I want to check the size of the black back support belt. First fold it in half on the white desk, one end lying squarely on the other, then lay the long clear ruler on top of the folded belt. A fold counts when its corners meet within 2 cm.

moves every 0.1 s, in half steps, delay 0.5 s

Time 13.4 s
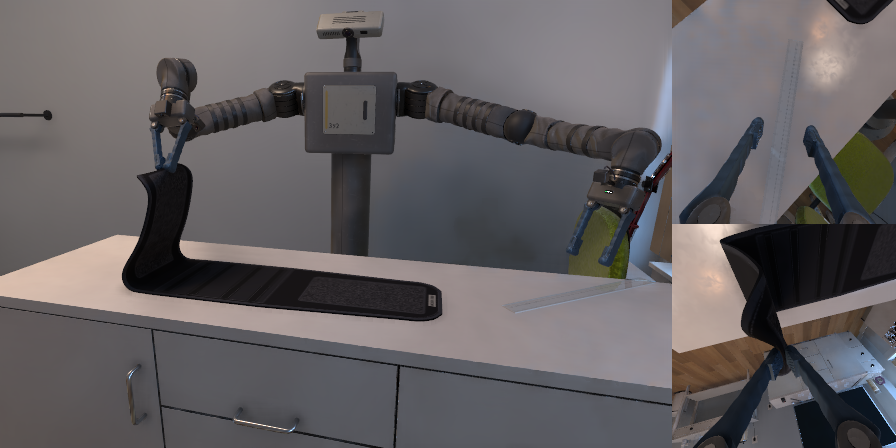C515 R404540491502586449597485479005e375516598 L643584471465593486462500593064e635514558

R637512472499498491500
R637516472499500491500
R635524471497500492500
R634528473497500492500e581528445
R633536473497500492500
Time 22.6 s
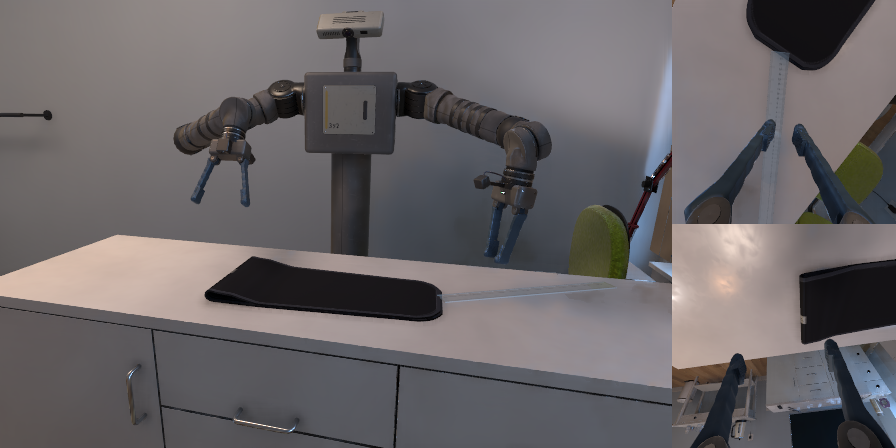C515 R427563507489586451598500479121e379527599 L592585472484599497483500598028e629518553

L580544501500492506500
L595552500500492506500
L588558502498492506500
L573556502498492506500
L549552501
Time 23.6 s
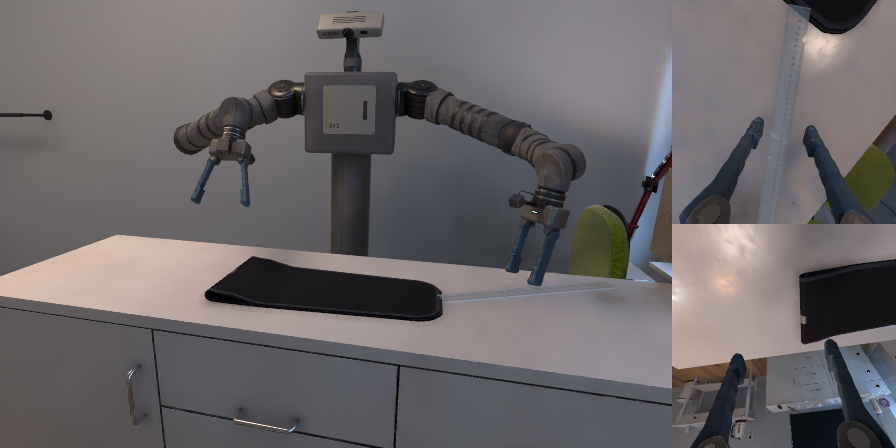C515 R427563507489586451598500479121e379527599 L610597472478597495477500597064e632522558

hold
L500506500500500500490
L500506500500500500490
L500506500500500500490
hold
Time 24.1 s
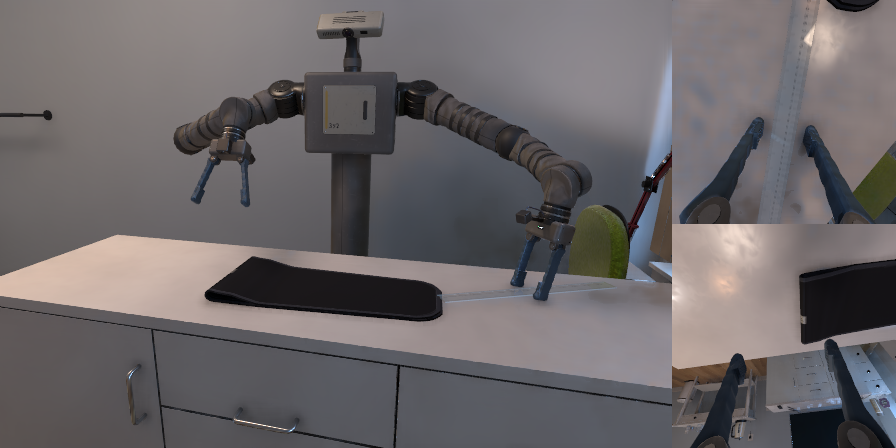C515 R427563507489586451598500479121e379527599 L613605472478597495476500597063e630525558

L500506500500500500490
L500506500500500500490
L500506500500500500490
hold
hold
hold
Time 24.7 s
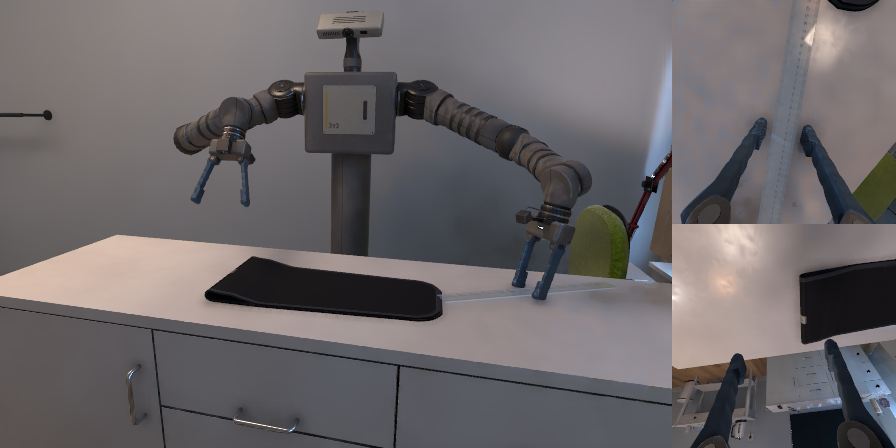C515 R427563507489586451598500479121e379527599 L613605472478597494476500597054e631525558

hold
hold
L500506500500500500480
hold
hold
L500500500
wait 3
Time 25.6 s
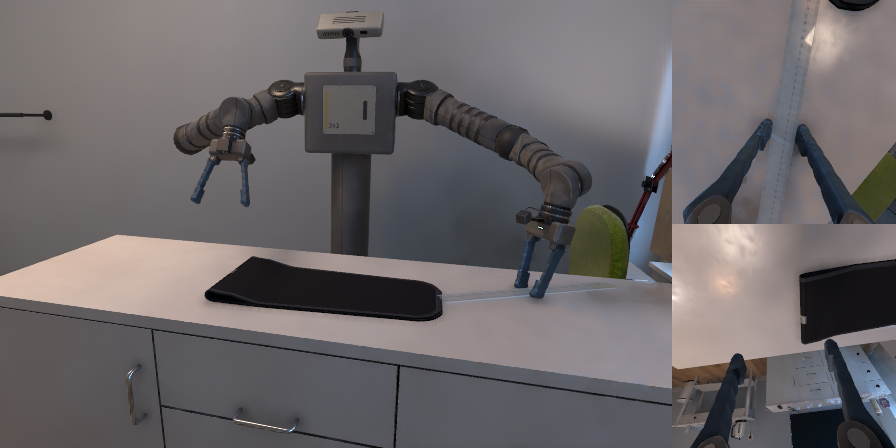C515 R427563507489586451598500479121e379527599 L613605472478597494476500597037e630525558

hold
L500498500
L494478500
L485456500500502500500
L460436498500506500500
L431428500500510500500
L405428500501514498500
L389436502503516499500
L378450502502516501500
L372464501502514501500
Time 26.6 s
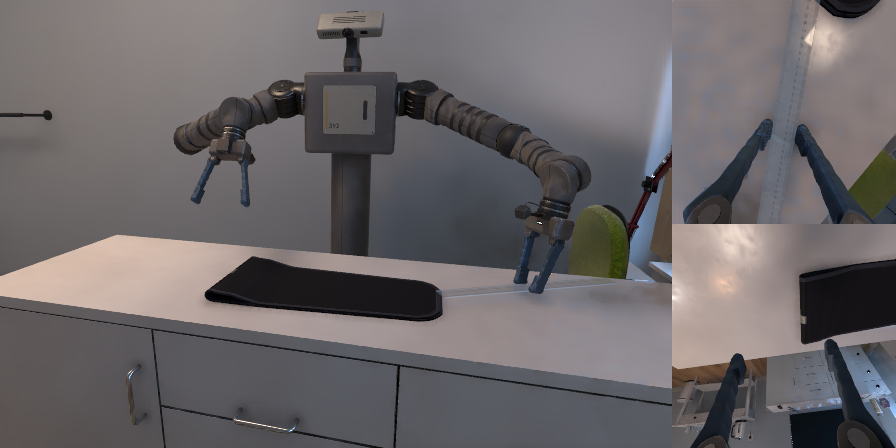C515 R427563507489586451598500479121e379527599 L612601472478597494476500597037e632524558

L367476501500514500500
L366484501500514500500
L366490501500514500500e440512462
L366494501500514500500
L366496501500514500500
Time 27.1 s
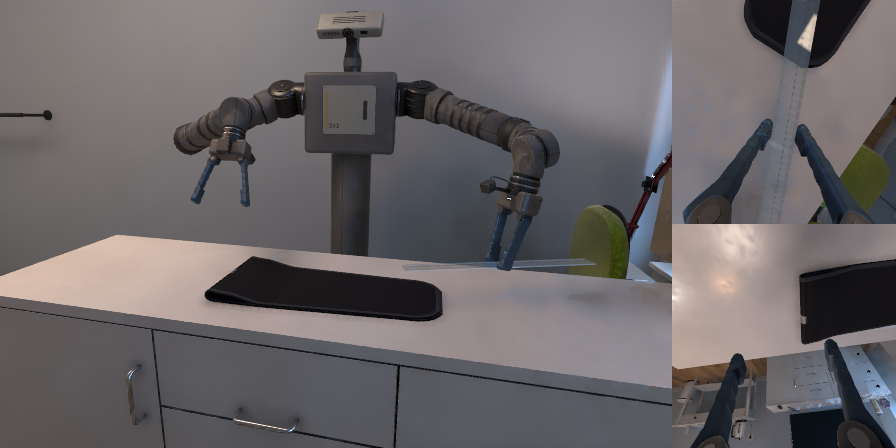C515 R427563507489586451598500479121e379527599 L591588473478598497486500599037e630519555

L366500501500514500500
L366502501499514502500
L366502501499514502500
L366504501499514502500
L366506501499512502500e402510470
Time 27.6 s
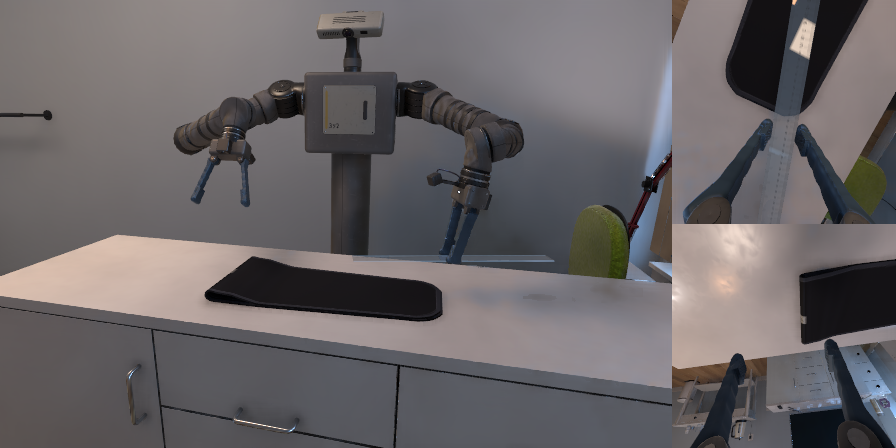C515 R427563507489586451598500479121e379527598 L563585473478598499496500600037e619520547

L366512501499512502500
L366518501499512502500
L370530500499514502500
L376542501499516502500
L391556502499516502500
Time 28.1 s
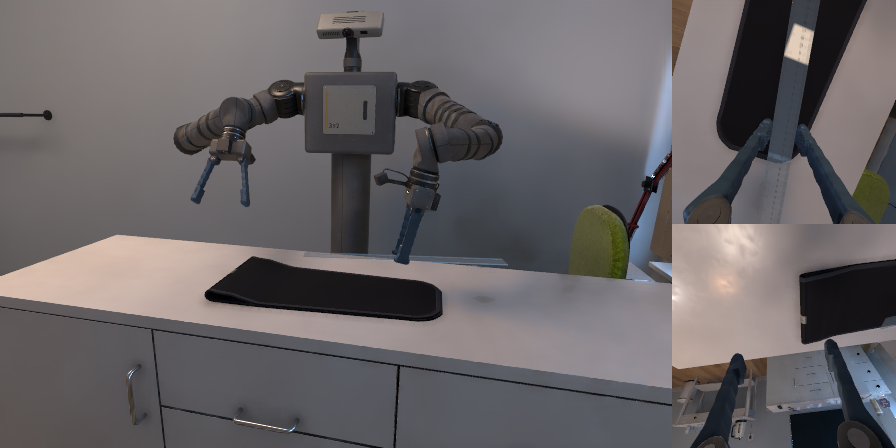C515 R427563507489586451598500479121e379527598 L535586473478598502506500600037e602521540

L408562503497514501500
L436560502
L461552501
L481534499497502501500
hold
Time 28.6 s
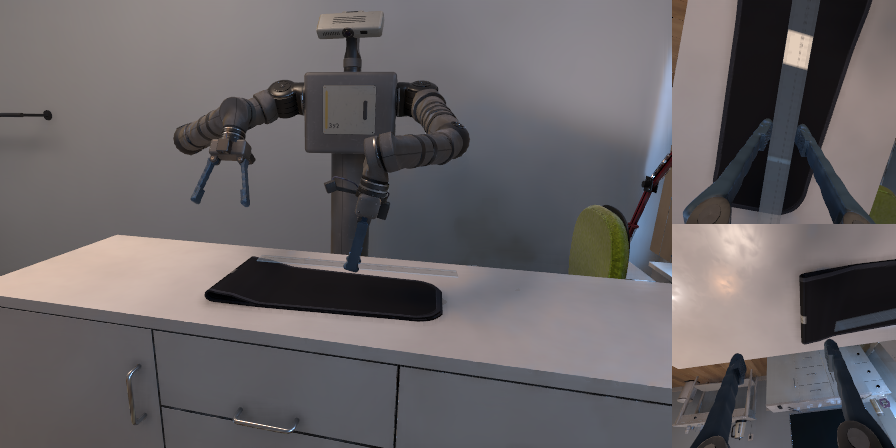C515 R427563507489586451598500479121e379527598 L511590474477597504515499599037e579523535

hold
hold
hold
L502500501501500498524
hold
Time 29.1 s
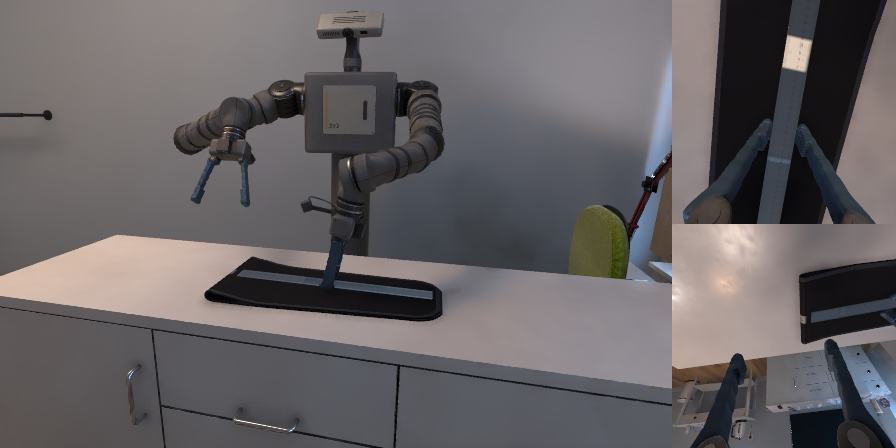C515 R427563507489586451598500479121e379527598 L497602474477597505521500598037e562526537

L500500500
hold
hold
hold
hold
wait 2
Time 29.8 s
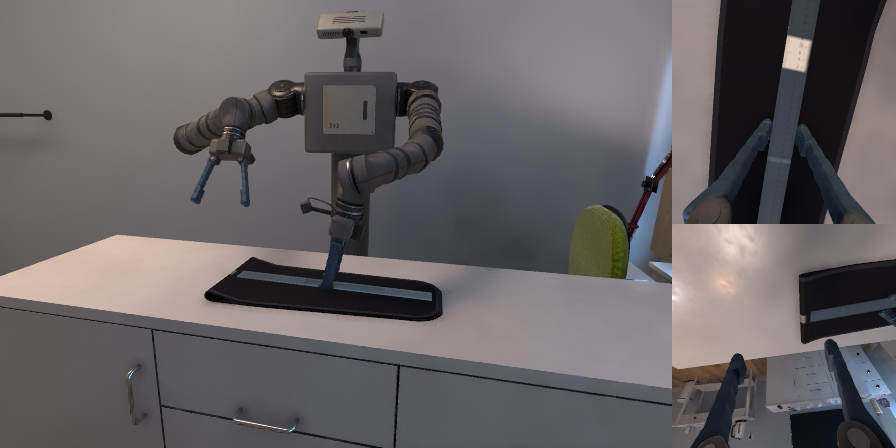C515 R427563507489586451598500479121e379527599 L497602474477597505522500598037e562526537

hold
L500496500500500500509
L500476500
L503452503499500502517
L508426516494500504500e572496493
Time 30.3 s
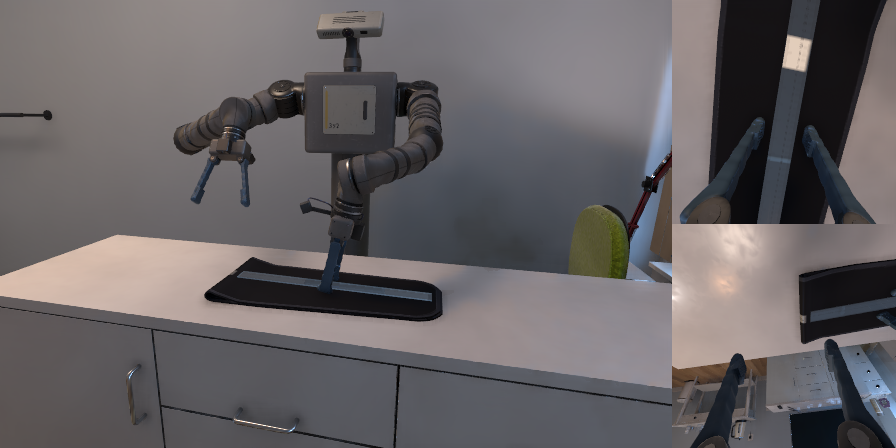C515 R427563507489586451598500479121e379527599 L497602474477597505522500598061e561526537

L515410532486500507517
L525404549478500511500
L532404563475500513516
L535410573472500515500
L535416573474500515507
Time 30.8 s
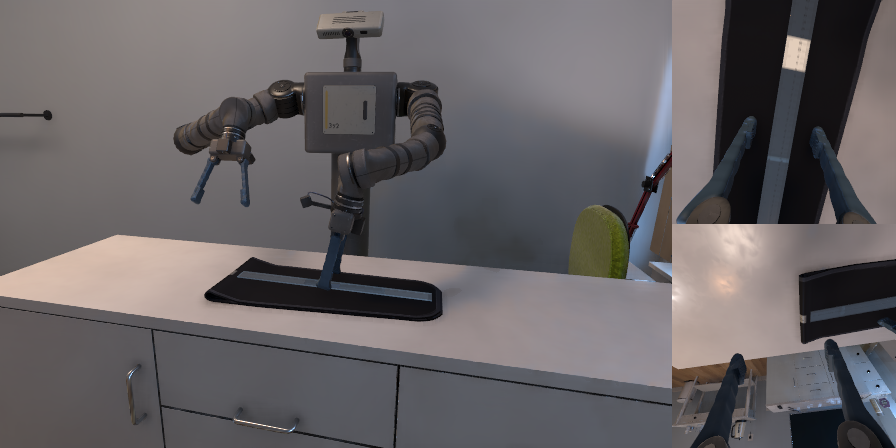C515 R427563507489586451598500479121e379527599 L497598474477597504522501598087e563525536

L530430562477502514500e597512533
L523446549483502510500
L514468529491502507500
L507484516497500503500
hold
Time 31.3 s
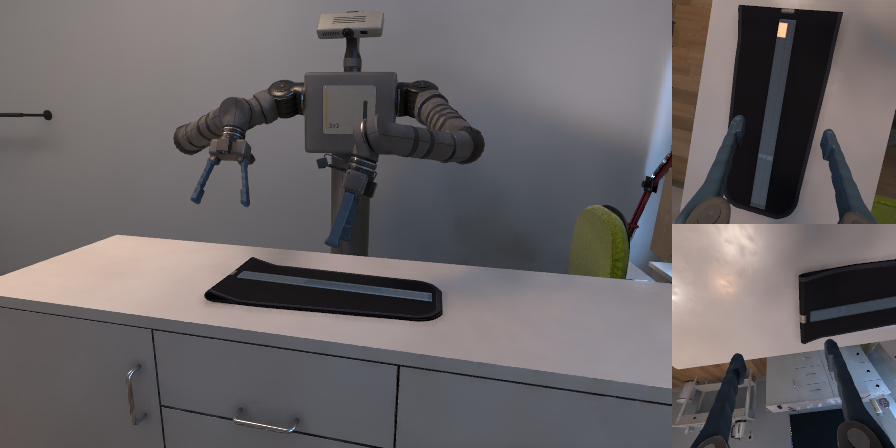C515 R427563507490586451598500479121e379527599 L503578485469594487520519596123e590526538

hold
hold
hold
hold
hold
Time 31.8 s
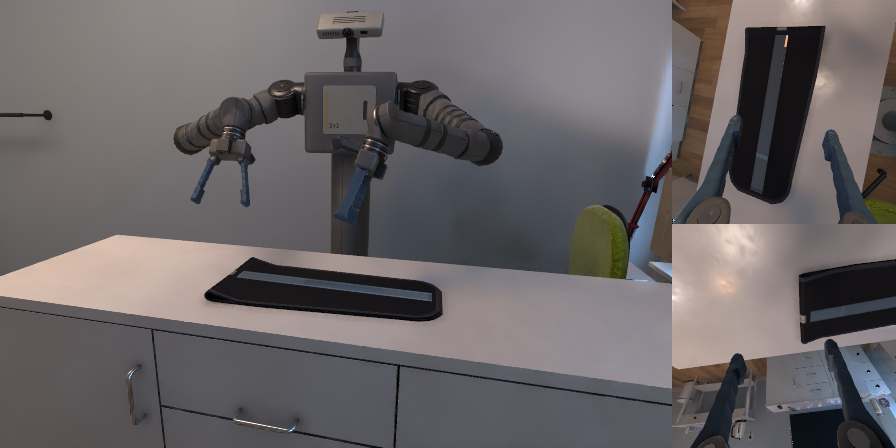C515 R427563507489586451598500479121e379527599 L507569493464591478519530593124e604528543

hold
hold
hold
hold
hold
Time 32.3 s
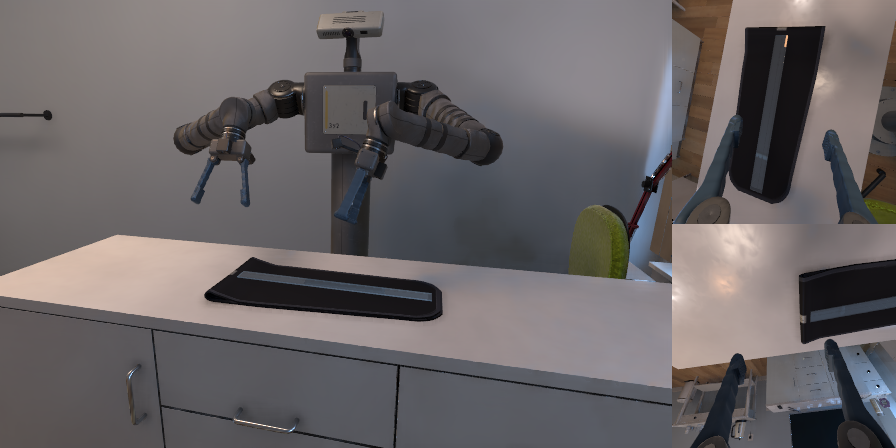C515 R427563507489586451598500479121e379527599 L507569493464591479519530593124e604527543

hold
hold
hold
hold
hold
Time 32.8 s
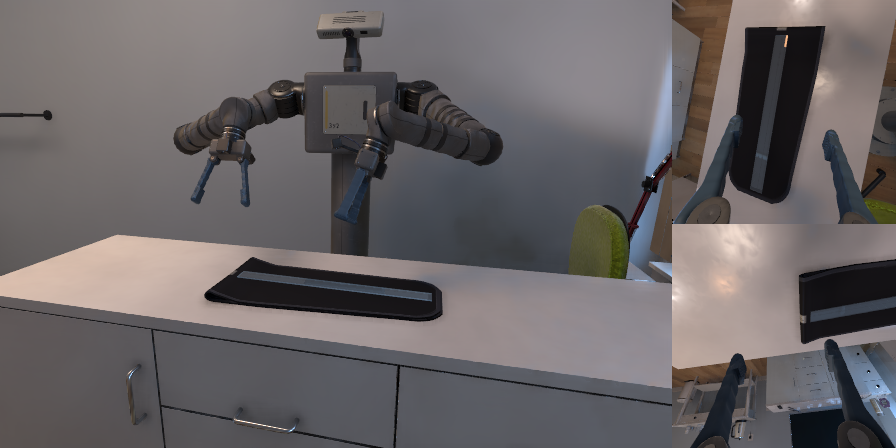C515 R427563507489586451598500479121e379527599 L507569493464591479519530593124e604527543

done
